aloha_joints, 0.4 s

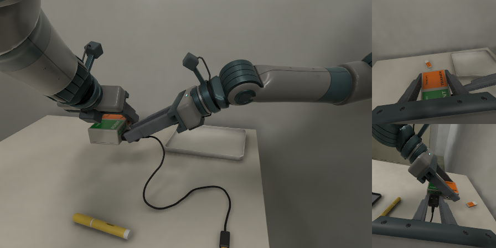R joints 32 -6 -60 74 -6 -39 -145, 676 260 114, 69 55 -47, 62 -79 0, 31. L joints 63 44 -93 70 -50 23 -64, 769 243 114, 48 -61 -63, -79 -62 0, 70. Torso joints 868. Camera 207 529 372, 67 -61 -41, -68 -73 -1
[1.107, 0.775, -1.618, 1.225, -0.877, 0.399, -1.117, 0.55, 0.562, -0.102, -1.049, 1.297, -0.100, -0.687, -2.534, 0.24, 0.868]

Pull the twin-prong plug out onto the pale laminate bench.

[1.096, 0.769, -1.587, 1.194, -0.868, 0.445, -1.166, 0.46, 0.553, -0.088, -1.052, 1.330, -0.097, -0.706, -2.535, 0.00, 0.868]
